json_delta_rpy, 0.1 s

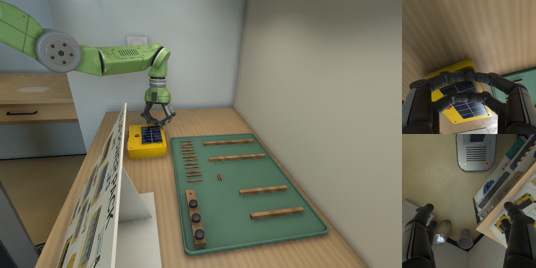R 378 -91 1057, 0 0 -100, 0 100 0, 126, tips 18 -74 147, 18 74 147, -18 74 147, -18 -74 147. L 122 624 848, 9 -12 -99, 83 56 1, 15, tips 18 15 130, 18 -16 130, -18 -6 126, -18 7 126. Base. Camera 743 175 1237, -58 65 -49, 73 68 5

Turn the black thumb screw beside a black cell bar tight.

{"left": {"position": {"x": -3.7, "y": -0.8, "z": -0.1}, "rotation": {"roll": 0.1, "pitch": -0.2, "yaw": -11.8}, "grip": 0.00}}
